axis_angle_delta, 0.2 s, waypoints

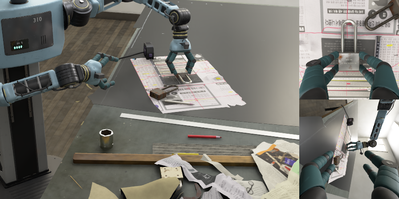R 390 189 137, -30 92 -26, -8 24 97, 72, tips 19 -44 131, 19 44 131, -19 44 131, -19 -44 131. L 361 548 35, 24 -10 -96, -36 -93 1, 43, tips 19 29 130, 19 -30 131, -19 -30 131, -19 30 131. Camera 1807 -663 889, -71 52 -47, 58 81 2

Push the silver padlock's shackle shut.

right position: 0.0 0.0 0.0; gripper: 7.2; thumb: 0.0 0.0 0.0; index: 0.0 0.1 0.0; middle: 0.0 0.1 0.0; ring: 0.0 -0.1 0.0
left position: 0.0 0.4 -1.0; rotation: 0.35 -0.02 0.94 1.2; gripper: 2.8; thumb: 0.0 -2.6 -0.9; index: 0.0 3.9 -1.8; middle: 0.0 3.9 -1.8; ring: 0.0 -3.9 -1.7
